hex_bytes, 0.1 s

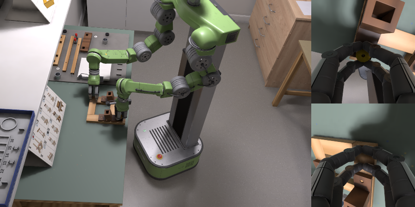R -216 1546 1352, 0 91 -41, 0 41 91, 0, tips 18 -8 145, 18 5 144, -18 5 144, -18 -7 146. L -52 1527 1206, -9 100 0, -27 -3 96, 0, tips 19 5 145, 18 -7 146, -18 -4 146, -18 7 146. Base. Camera 1579, 7 76 65, 100 -10 0

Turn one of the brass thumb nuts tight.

800800800800800800FF08008008008008008008008008008008008007FB8017FB8007F69FFFFF800800800800800800800800800800800800800800800
